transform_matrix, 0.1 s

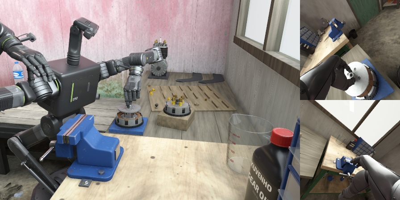R 329 -378 303, 34 0 -94, 94 1 34, 96, tips 15 -12 123, 21 106 124, 4 106 125, -13 107 122, -28 104 102. L 437 -2 117, 1 -1 -100, -33 94 -1, 6, tips 15 -33 124, 15 -62 125, 7 -45 63, -10 -42 56, -22 -42 51. Base. Camera 1056 -906 541, -46 82 -34, 87 50 2
right matrix: -0.005 0.939 0.345 0.329 1.000 0.006 0.001 -0.378 -0.001 0.345 -0.939 0.303; gripper: 0.096; thumb: 0.015 -0.012 0.123; index: 0.021 0.106 0.124; middle: 0.004 0.106 0.125; ring: -0.013 0.107 0.122; little: -0.028 0.104 0.102
left matrix: -0.942 -0.335 0.007 0.437 -0.335 0.942 -0.012 -0.002 -0.002 -0.013 -1.000 0.117; gripper: 0.006; thumb: 0.015 -0.033 0.124; index: 0.015 -0.062 0.125; middle: 0.007 -0.045 0.063; ring: -0.010 -0.042 0.056; little: -0.022 -0.042 0.051
base: 0.000 0.000 0.000

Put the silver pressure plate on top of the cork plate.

right matrix: -0.005 0.939 0.345 0.329 1.000 0.006 0.000 -0.378 -0.002 0.345 -0.939 0.303
left matrix: -0.942 -0.335 0.006 0.436 -0.335 0.942 -0.011 -0.001 -0.001 -0.013 -1.000 0.098; gripper: 0.000; thumb: 0.016 -0.045 0.120; index: 0.017 -0.050 0.121; middle: 0.006 -0.045 0.063; ring: -0.010 -0.042 0.057; little: -0.021 -0.041 0.052
